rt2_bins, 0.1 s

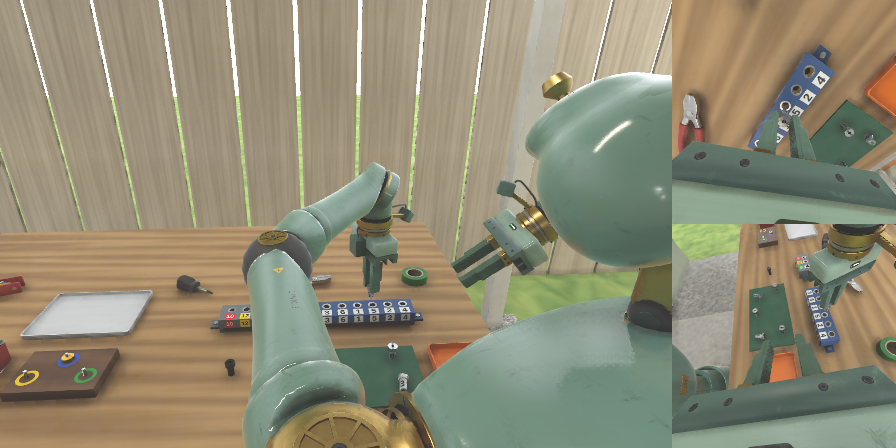R 488 -65 1000, 16 76 -63, 99 -15 7, 32. L 632 51 904, 1 0 -100, -98 -17 -1, 16. Camera -63 283 1370, 89 -20 -41, -22 -98 0

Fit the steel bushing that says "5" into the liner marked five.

0 128 128 128 128 128 128 181 128 127 127 128 128 128 239
